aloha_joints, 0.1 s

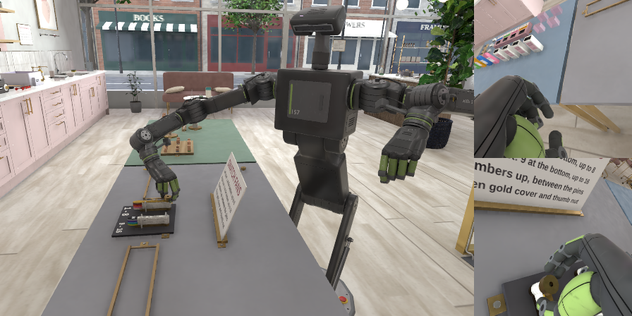R joints 60 47 -67 57 111 -77 -91, 518 -319 60, 0 1 -100, 0 100 1, 33, tips 15 23 124, 24 71 125, 6 71 125, -9 40 66, -21 39 60. L joints 78 89 -69 119 80 -63 22, 429 370 266, 1 0 -100, -98 19 -1, 8, tips 17 -30 107, 18 -64 108, 7 -43 74, -10 -40 66, -22 -39 60. Torso joints 461. Base. Camera 1218 489 561, -77 -56 -32, -59 81 2
[1.364, 1.549, -1.212, 2.084, 1.405, -1.093, 0.383, 0.09, 0.017, -0.030, 0.107, 0.018, -0.064, 0.108, 0.007, -0.043, 0.074, -0.010, -0.040, 0.066, -0.022, -0.039, 0.060, 1.050, 0.827, -1.162, 0.993, 1.938, -1.350, -1.583, 0.34, 0.015, 0.023, 0.124, 0.024, 0.071, 0.125, 0.006, 0.071, 0.125, -0.009, 0.040, 0.066, -0.021, 0.039, 0.060, 0.461, 0.000, 0.000, 0.000]

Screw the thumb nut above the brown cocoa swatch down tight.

[1.365, 1.553, -1.211, 2.088, 1.406, -1.092, 0.384, 0.09, 0.017, -0.030, 0.107, 0.018, -0.064, 0.108, 0.007, -0.044, 0.073, -0.010, -0.040, 0.066, -0.021, -0.040, 0.059, 1.070, 0.798, -1.170, 0.950, 1.923, -1.413, -1.658, 0.34, 0.015, 0.022, 0.124, 0.024, 0.071, 0.125, 0.006, 0.071, 0.125, -0.009, 0.040, 0.065, -0.021, 0.039, 0.060, 0.461, 0.000, 0.000, 0.000]
